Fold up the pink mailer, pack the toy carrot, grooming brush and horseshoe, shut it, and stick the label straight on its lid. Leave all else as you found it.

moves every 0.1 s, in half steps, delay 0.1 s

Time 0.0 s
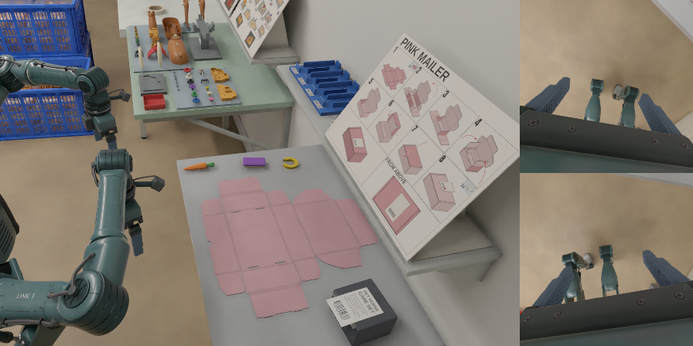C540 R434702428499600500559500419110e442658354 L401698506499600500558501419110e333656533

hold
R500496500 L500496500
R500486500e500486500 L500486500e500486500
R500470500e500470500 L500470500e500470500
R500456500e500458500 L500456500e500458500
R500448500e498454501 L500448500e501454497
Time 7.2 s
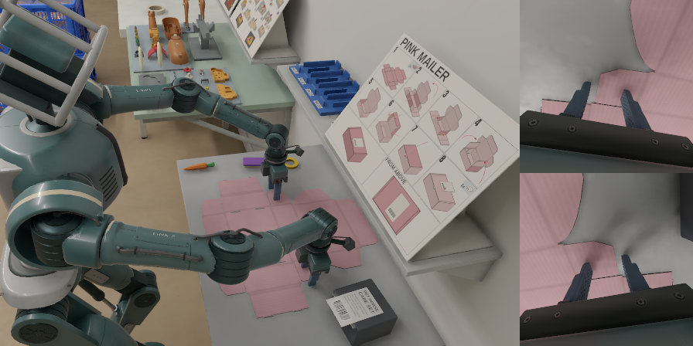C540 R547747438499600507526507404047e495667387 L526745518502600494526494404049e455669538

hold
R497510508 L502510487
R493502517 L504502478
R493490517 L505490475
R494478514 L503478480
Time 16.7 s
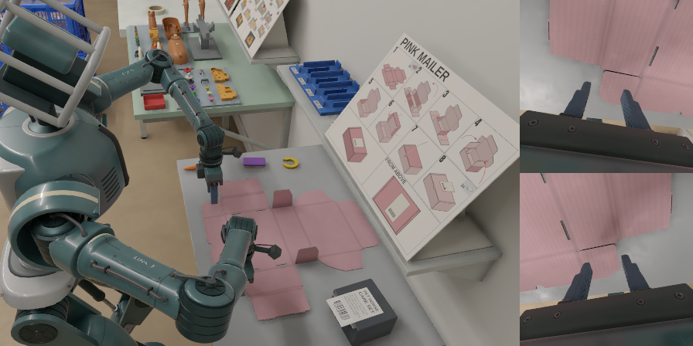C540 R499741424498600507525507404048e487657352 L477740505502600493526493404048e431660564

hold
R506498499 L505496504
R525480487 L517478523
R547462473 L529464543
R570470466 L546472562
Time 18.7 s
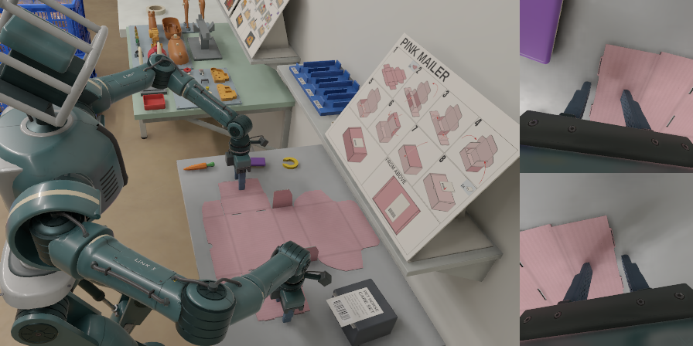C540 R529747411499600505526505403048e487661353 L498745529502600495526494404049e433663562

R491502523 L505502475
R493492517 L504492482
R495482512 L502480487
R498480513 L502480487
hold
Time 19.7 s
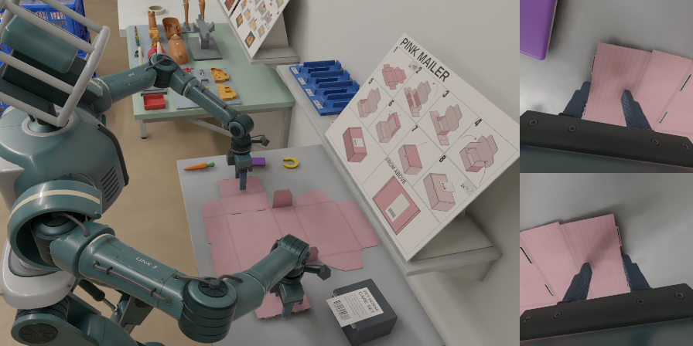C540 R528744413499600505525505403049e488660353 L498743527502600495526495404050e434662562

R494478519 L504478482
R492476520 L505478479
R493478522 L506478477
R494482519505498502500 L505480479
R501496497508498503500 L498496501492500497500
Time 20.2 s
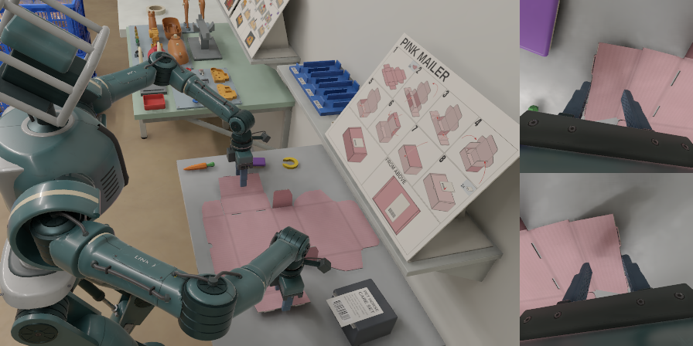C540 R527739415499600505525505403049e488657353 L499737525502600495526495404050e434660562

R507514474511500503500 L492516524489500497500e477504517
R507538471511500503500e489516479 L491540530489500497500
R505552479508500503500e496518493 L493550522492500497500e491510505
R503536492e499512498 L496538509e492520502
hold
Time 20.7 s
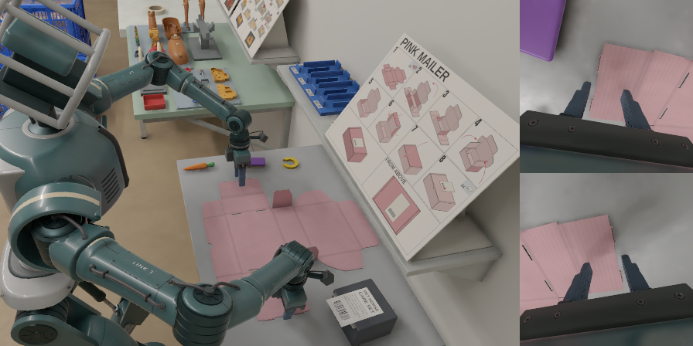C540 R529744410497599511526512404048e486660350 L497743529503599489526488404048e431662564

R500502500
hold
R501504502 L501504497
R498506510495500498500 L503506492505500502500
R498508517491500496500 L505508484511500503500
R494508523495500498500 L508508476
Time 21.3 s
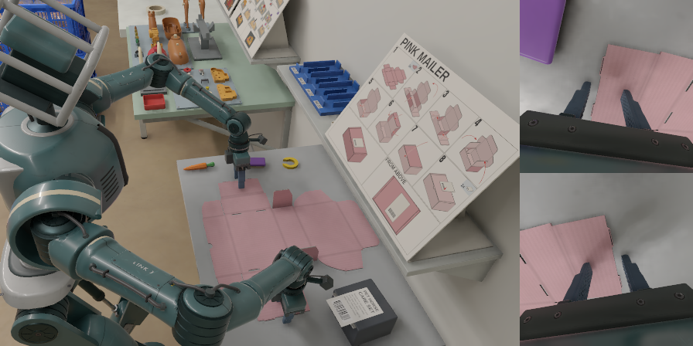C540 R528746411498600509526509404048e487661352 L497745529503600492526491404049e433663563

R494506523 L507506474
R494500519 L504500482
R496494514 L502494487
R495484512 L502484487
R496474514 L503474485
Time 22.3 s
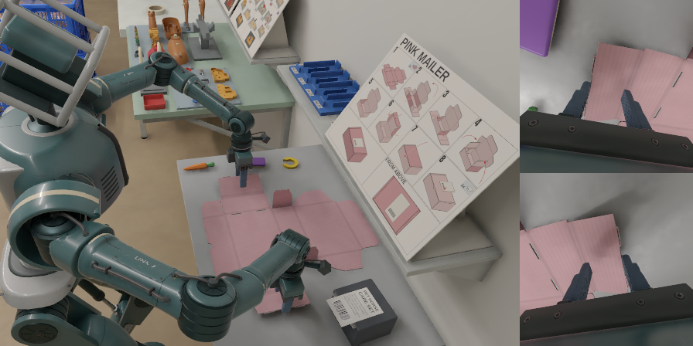C540 R527739414499600505525506403049e488657353 L499737525502600495526495404050e434660562

R490474532 L507474467
R489478535 L510478463
R488482538 L510482463
R488486538 L511484465
R489486535e503498510 L509484466e518486486
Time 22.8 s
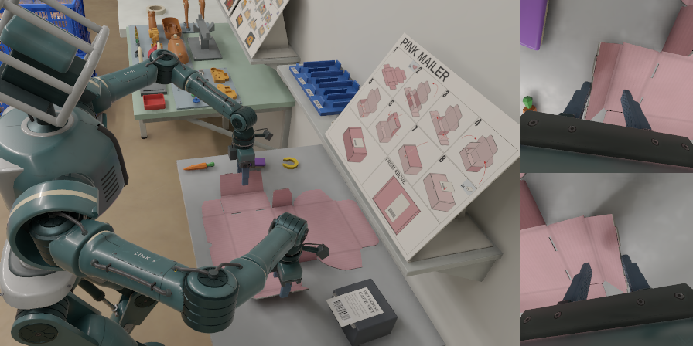C540 R526733420499600505525506403048e489655356 L500731519502600495526494404049e437658560

R489488535e507492517 L509486466
R491490534e508492520 L509490466
R493492531e508488520 L508494469e518502482
R492500527e507496521 L507500474
R495500516e504500512 L503502485
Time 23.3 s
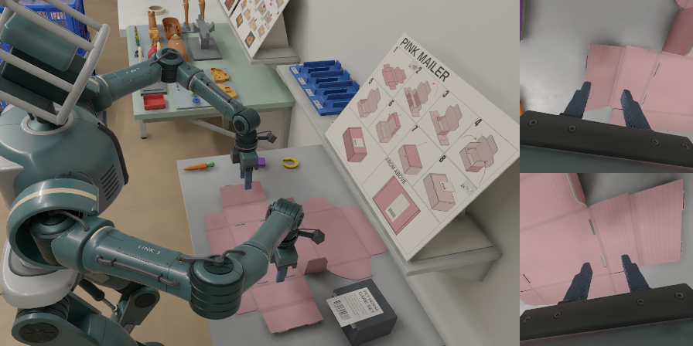C540 R523730429498600507525507404048e491653362 L502729510502600494526493404048e442657556

hold
L502498499
R500504500 L500502500
R503502494 L499500503
R518500461502496499500 L492500515497496499500
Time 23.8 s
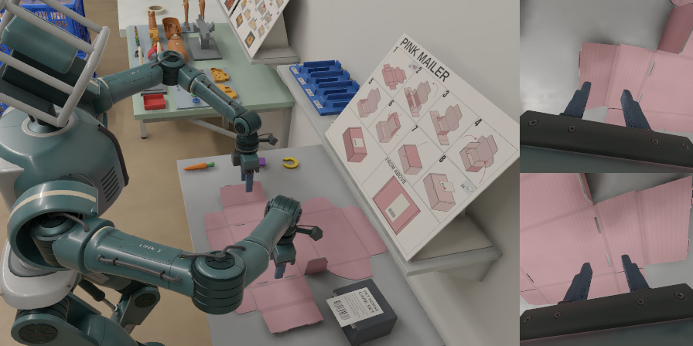C540 R523730431498600507525507404048e491653362 L503729509502600493526493404048e442656555

R535498425503494501500 L484500529495492498500
R543500405504494503500 L482508534495492498500
R543502405505496502500 L484516533493494499500
R542510408508496503500 L489528526493496499500
R536526418511496503500 L491536518495500498500
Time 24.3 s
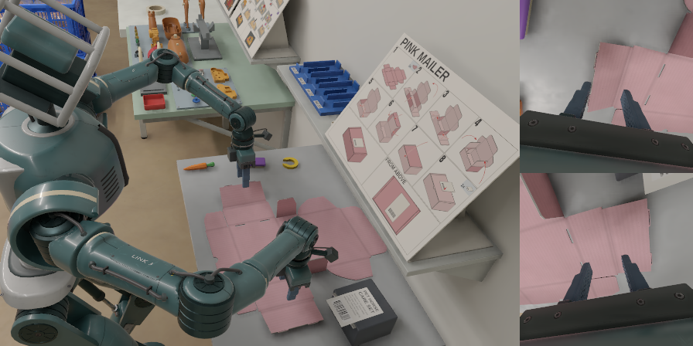C540 R531730413497599510529510405048e486655351 L500730515503599490530489405048e436658561

R523558445512498505500 L497542511
R512582476511500503500 L500542504
R503568494e505526509 L502536499
R499536503 L502524495
R497508515499500498500 L502510483
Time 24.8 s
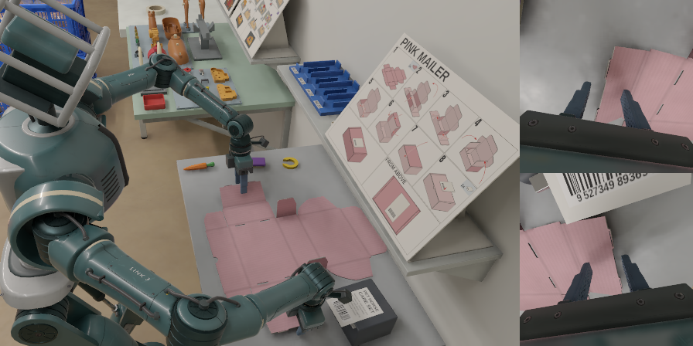C540 R536744401493598518530519407048e484663347 L499740518504599487530486406048e435663561

R491500525495500498500 L507500474e518494486
R491486525491500496500 L509492479502500499500
R492474520488500495500 L505488493503500501500
R487468523492500497500 L504482498503500501500
R483466532495502498500 L504474498503502501500
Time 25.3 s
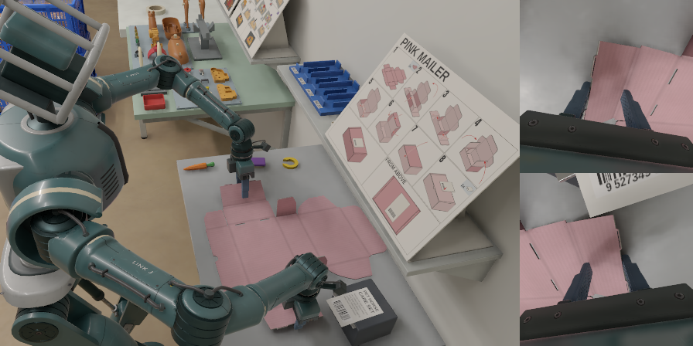C540 R535743405496599512531513406048e486660350 L500740514504599488531488406049e438662559

R480468540 L503470496503502501500
R477468546497502499500 L503470494503504501500
R474472550496504500500 L505474493504504503500
R475476551 L505478488504504503500
R474488554498502501500 L506486486503502501500
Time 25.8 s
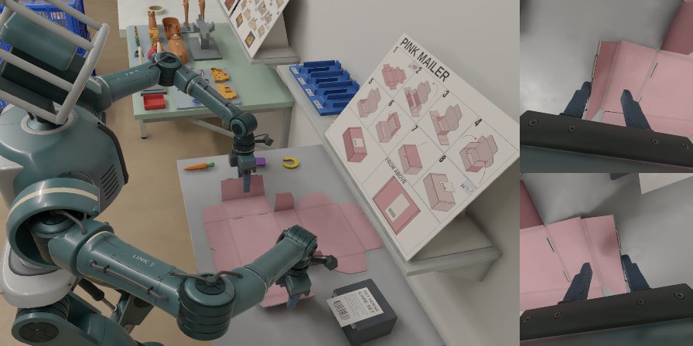C540 R529734416498600508528508404048e488655354 L501733513502600492528492404049e440658558

R474496559500502500500 L508496485502502499500
R476502558500502500500 L507504483502502499500
R478506552500502500500 L508506480500502500500
R485506535
R494502514 L500502500500502500500
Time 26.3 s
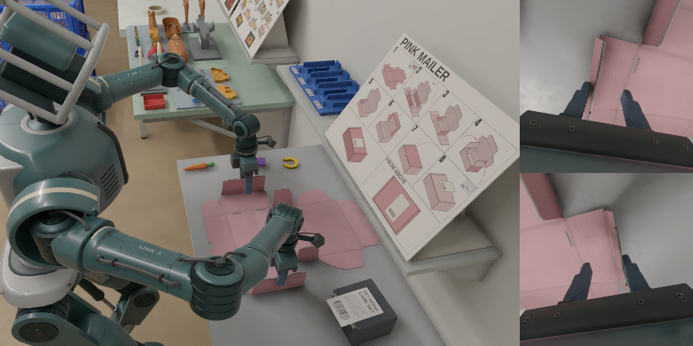C540 R524733429498600507526507404048e491655361 L503732509502600494527493404049e442658555

R507498478 L493498529
R515496447 L484498556
R518506432 L482506568e460498535
R512514437e481500460 L478514561e463498528
R487496455 L465494532
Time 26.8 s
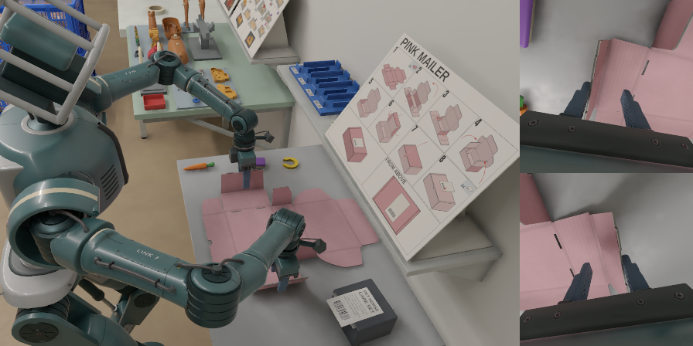C540 R525735420498600507526507404048e488656354 L500733520502600494526493404049e435658561

R459468474 L450468499
R429472494 L437472465
R412492512 L431492441
R406506522 L432506430499500503500
R412516526 L437516431e505498497
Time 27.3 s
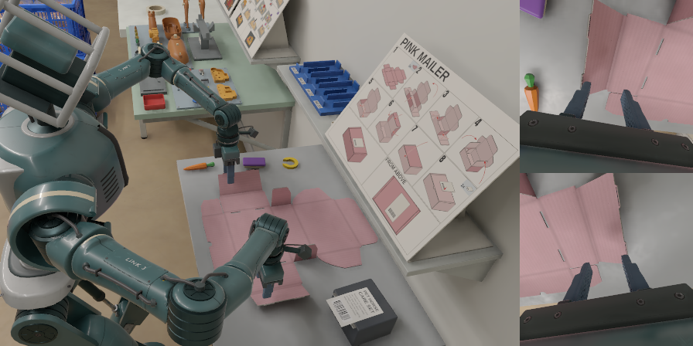C540 R513731417499600507526507404048e484653347 L487729516503600494526494404048e429656565

R439544525 L460544444
R468568526 L486566460
R490554516 L499554480498500501500
R498520505
hold
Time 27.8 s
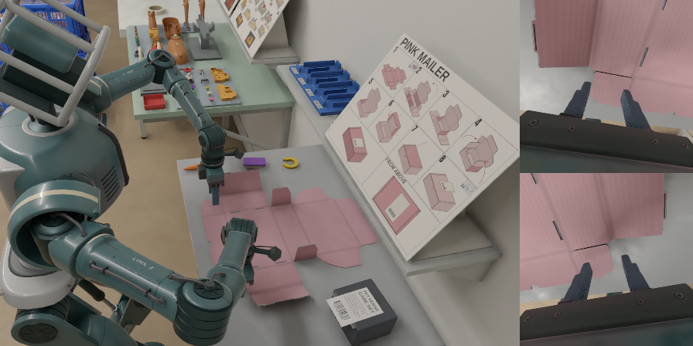C540 R499741423498600507526507404048e486657351 L478740504501600494526493404048e433660563

hold
R500512509 L498512505
R498524514 L495524512500498500500
R498530513 L494530510
R499526507 L496526502
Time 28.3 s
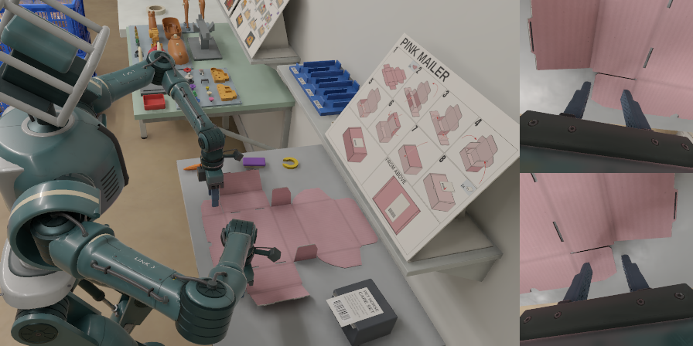C540 R499744425498600507526507404048e487659352 L478742505502600493526493404048e432661563

R497516511 L502516490
R495502516 L505504484
R493492517 L507490483
R497478511 L505478488
R497466511 L503466489
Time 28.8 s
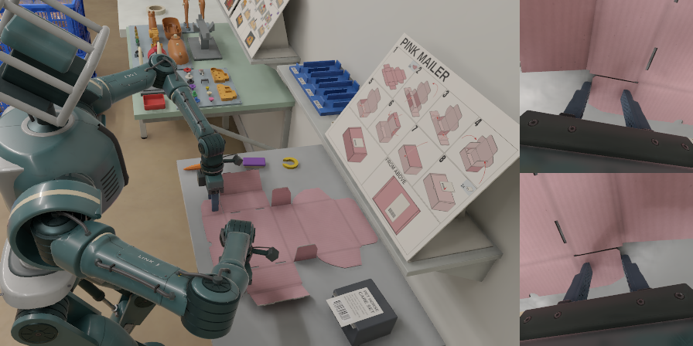C540 R498746427498600506526506404048e489660356 L478745503502600494527494404049e434663562

R494460514e503476505 L503460485e502492499
R493458522 L507458478e511474494
R492460524503498501500 L507460474
R497476511505498502500 L503476489495500498500
R503498492508500503500 L497496508490500498500
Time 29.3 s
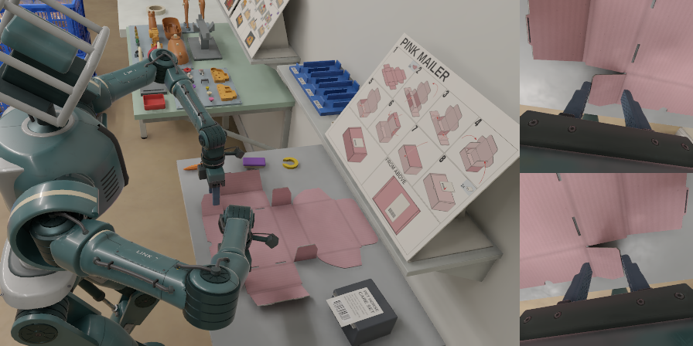C540 R497737430498600506526506404048e489655356 L479735500502600494527494404049e435658561

R508520476511500503500 L492520524489500497500
R507536471511500503500 L492536527489500497500
R505546479 L492546520
R503542494505500502500 L498542510495500498500
R498518510515500503500 L503518492486500496500
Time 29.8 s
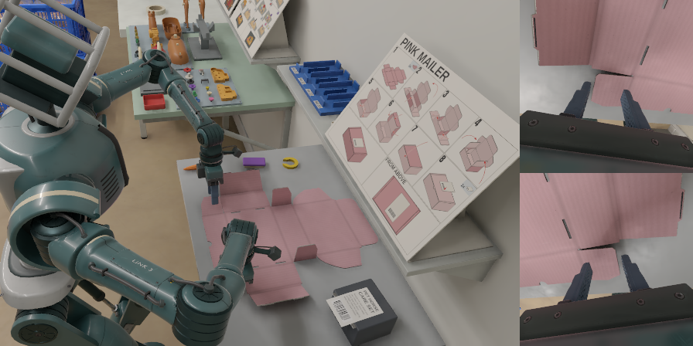C540 R498742426496599513526514405048e486659350 L477741504504599487527486405048e429661565

R495490521526500507500 L507490478476500492500
R492470527531500508500 L507470471468500490500
R491462530537500510500 L510462472462500488500
R488458538542498512500 L512458462459500487500
R487460536541498513500 L511458465461500486500
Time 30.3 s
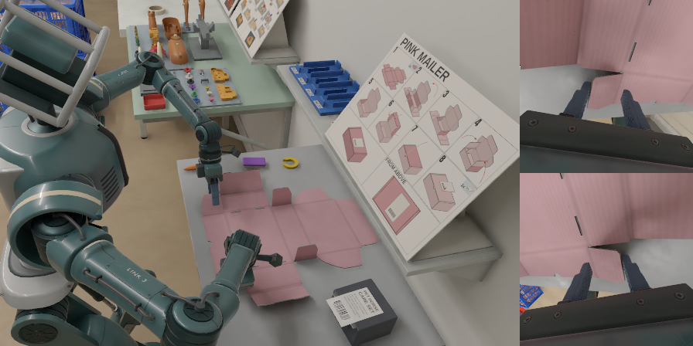C540 R497740430491593535525536410048e481662343 L479738500509593465525464410049e422664569

R488460538535500511500 L512460462465500489500
R488464542529500507500 L513464459470500491500e494506501
R484478551518500504500e513502516 L516478449482500496500e519500492
R481494559e527500538 L518494439
R482512561e533506550 L518514439
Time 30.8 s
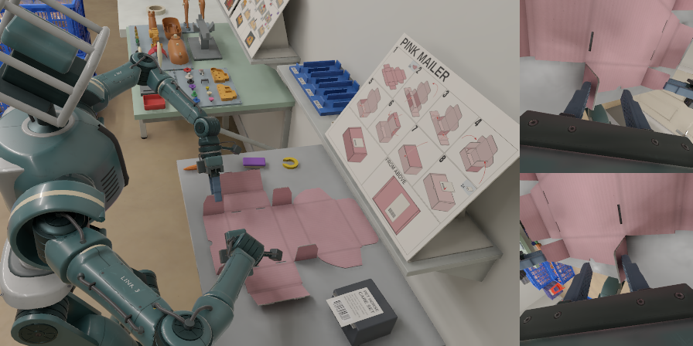C540 R494731443484579559521561424048e481664343 L482729487516579441521439424049e422666569

R486528555e530512549 L514528445
R487538541 L510536459
R493536529 L507536471
R495532516 L505530484
R497522508 L503524492
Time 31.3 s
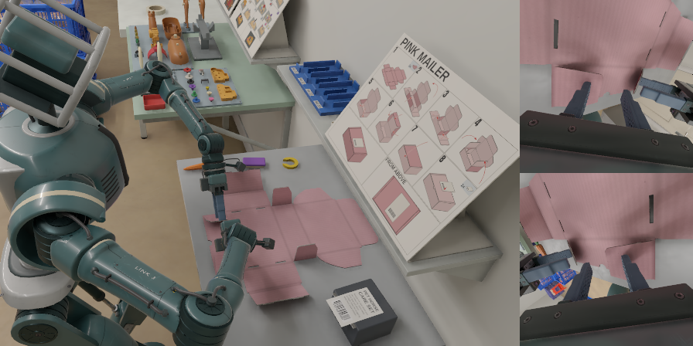C540 R491738454484579559521561424048e486668352 L485737476516579441521439424048e430671563

R499512503
R500500500 L500500500
R502476490496500500500 L497474508503500501500
R505446479493500499500 L495446521505500502500
R510430463 L490430537
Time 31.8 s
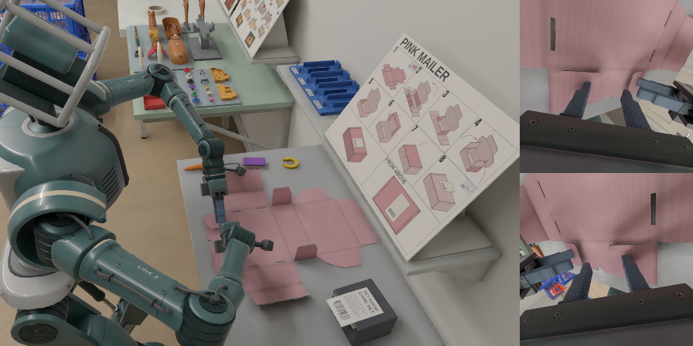C540 R490738454484580558521561423048e486668352 L485737476516580442522439423048e430670563

R511430456497502499500 L487430543500498504500
R510428468491522505500e486454469 L490426528489486517500e467470519
R509430491483544511532e499442498 L496426509476472533539e478474514
R514462522478558514500 L496454502469464541500
R522498547475560513500 L496488505469464541500
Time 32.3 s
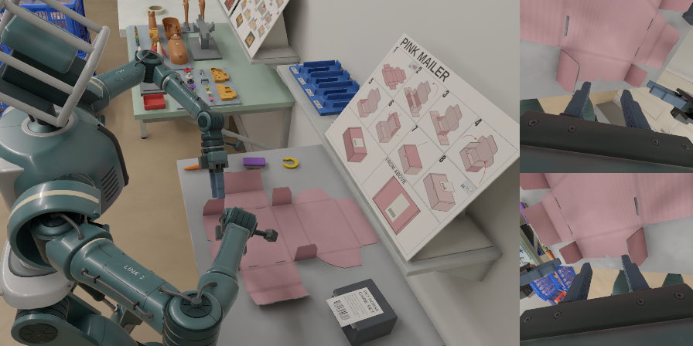C540 R493718447492585553502553415055e484654348 L483716483512576437541438433056e422662569

R527518560475558513500 L495506507469464541500
R527518560478560514500 L495508507469464541500
R524518559478560514500 L494506505469464541500
R523518558477560512500 L495506507469464539500
R523518560477558512500 L496508509469464539500
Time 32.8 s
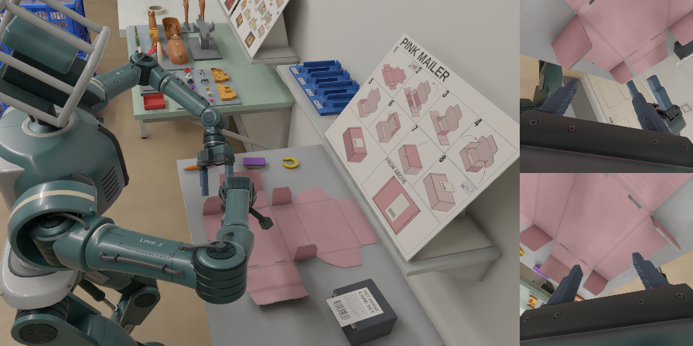C540 R499722461503593536455533417080e493650368 L481717485509563423577446465088e417667571

R522516559477558512500e509494613 L496508509469464541500
R521516557478560514500e501496610 L497508508469464541500
R521518557477560512500 L497514508469464541500
R519530558477558512500 L499522507471464540500
R517546554479554511500 L500534504472466537500e474538498
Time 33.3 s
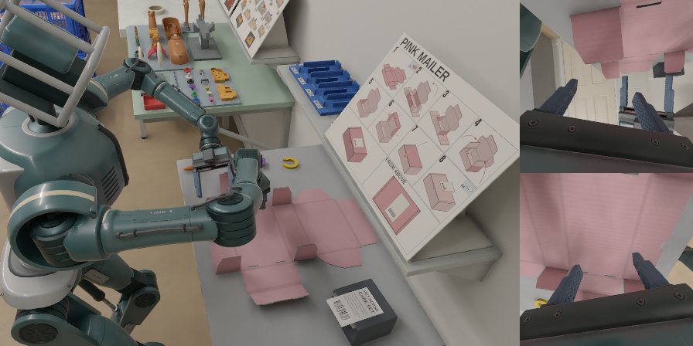C540 R505727476505599512415510448080e495650397 L481719487516544412597476506088e410672572

R512576536486536507500 L502562495478476527500e482566487
R508600519493518504500 L502588487486486516500e494580476
R505584504 L502574487495494507500e497564477
R503548501 L502542495e495536487
R500518500 L500514500
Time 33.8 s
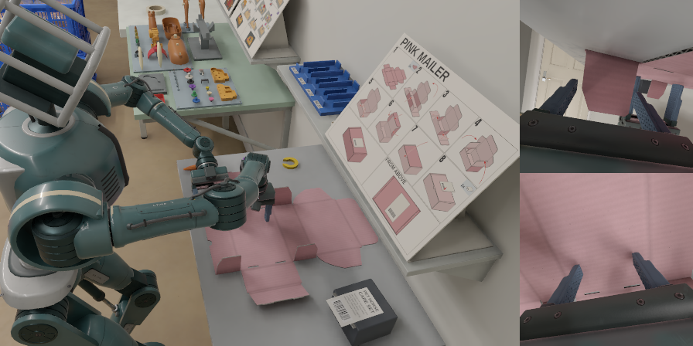C540 R508745484499600499404499473080e491663416 L481734485525534409596500526088e406687569

hold
hold
hold
R499514498 L508504507
L517504511500502500500
R500516500 L522494511
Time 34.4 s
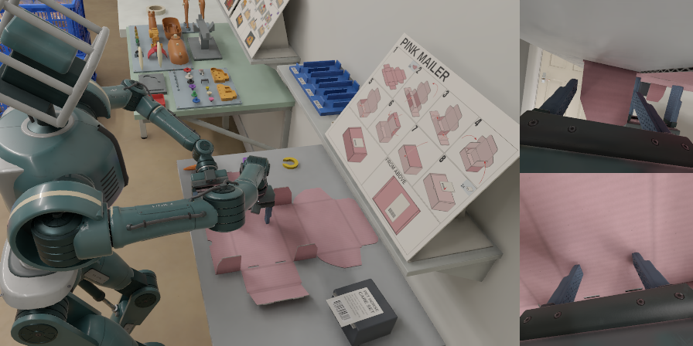C540 R508746484500600500404500473079e491664416 L482736486525534409596500526088e406689568

L520482508
L522476507
L524476508
L526478507496500500500
L529478507492498497500
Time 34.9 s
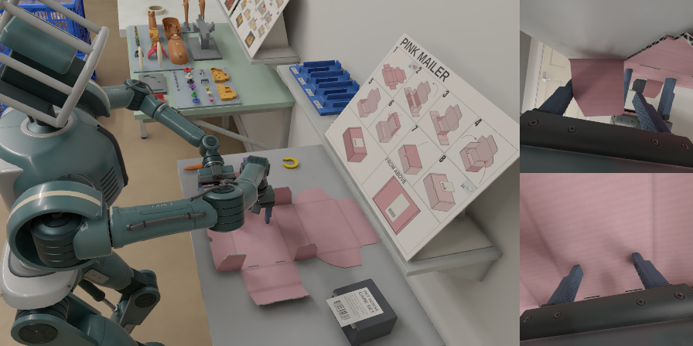C540 R508746484500600500404500474079e491664416 L487732488523534409597500525088e410688567

L529480507489498497500e506518490
L527482508486498496492e502524487
L524486508486498496500e503526485
L524490508488498495483e503526485
L523496506488500495500
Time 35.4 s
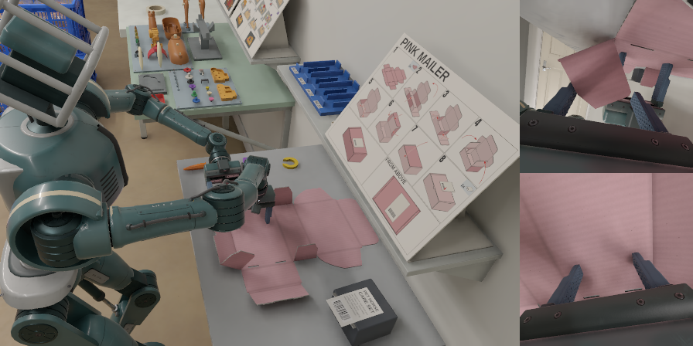C540 R508746484500600500404500474079e491664416 L491727489524525406597501525081e411692565

L526502507491498496490
L529504507491498496500e511524483
L528510510494498497495e511528478
L528514510496500497500e516526478
L528520510501500497497e517518480
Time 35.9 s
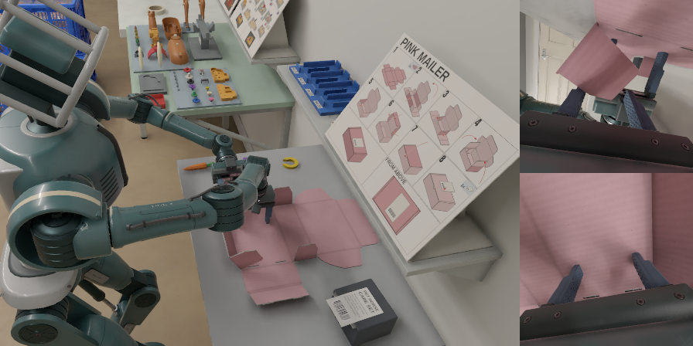C540 R508746484500600500404500474079e491664416 L498725490525514404597501525058e414699560

L529524507e519516481
L527526508e518518479
L527530508e519522476
R496508497500500500465 L524532508
R492476497 L515526503
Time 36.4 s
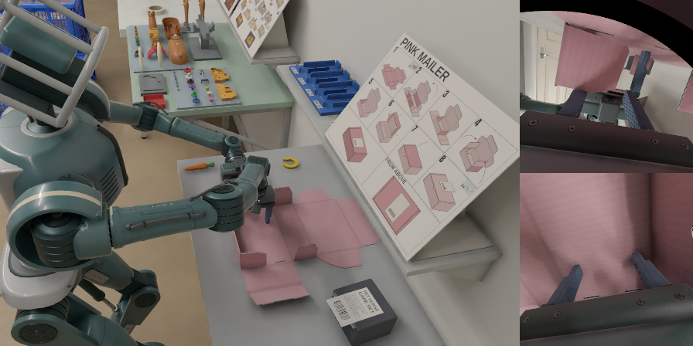C540 R508746484500600500404500474079e491664416 L504727492525513404597500525055e419702556

R490436498 L505522502
R487406500
R478406496 L503522501504498498500
R453434488
R432468482
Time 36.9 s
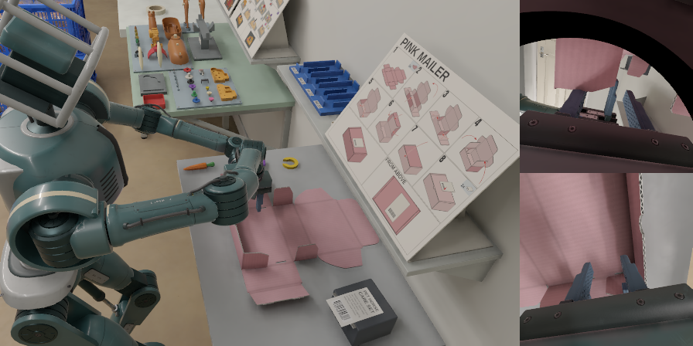C540 R504730484501600500403501474044e492653412 L506727492524513404597501525056e420702554

R429514481
R444552484500502500478
R471584493 L503522501
R493590499499500503460
R505562502499500503465
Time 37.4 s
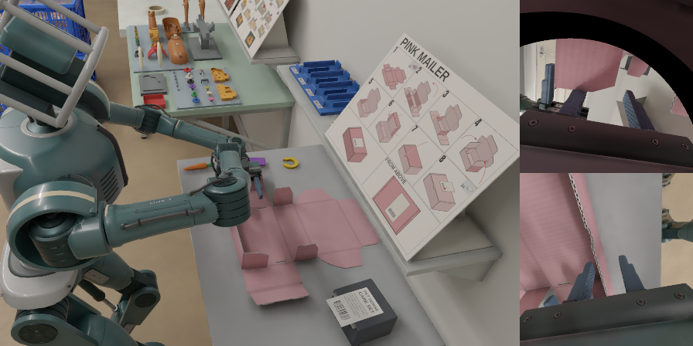C540 R489738480501600500403501475030e493656410 L506727492524513404597501525056e420702554

R507526501
R502514499
R496512500 L505516506505498497532
R498512501 L522488520511494499500
L547460534516490501500
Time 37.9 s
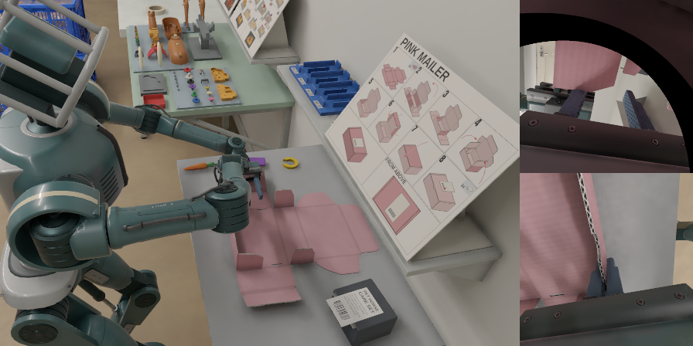C540 R491743480499600500403499476004e493658410 L506727492524513404597502525057e420702554

L576456533519488501500
L597482526521486505500
R497512499 L607512518520486508500
L599534516517486507500
L564566505511490503500
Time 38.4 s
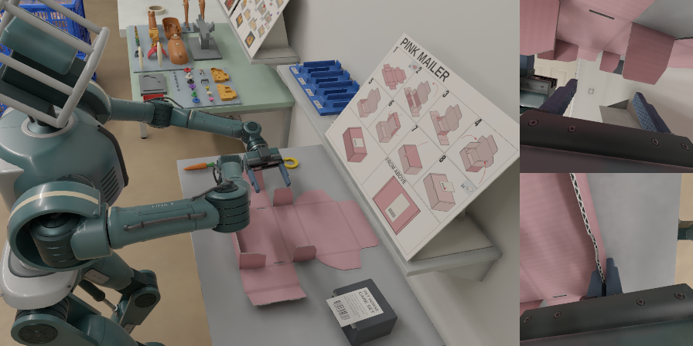C540 R491743480501600500403501476003e493658410 L526722499533529410594501535088e433694551

L528590497507496501500
L504570495
L502528499
hold
hold
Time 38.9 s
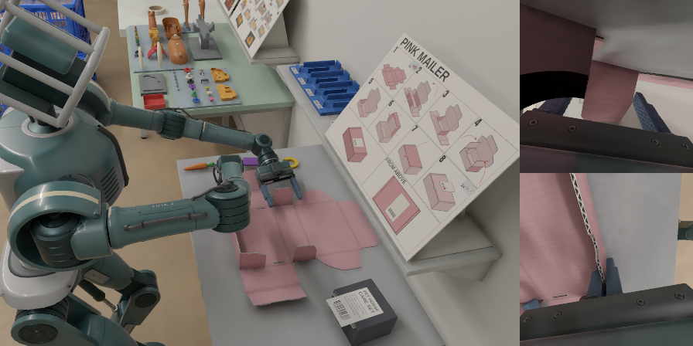C540 R491743480501600500403501476003e493658410 L534736499536534413592500538088e442696540

hold
hold
L501504502
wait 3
L493504490500498500500e487502514
L484506482e475506522
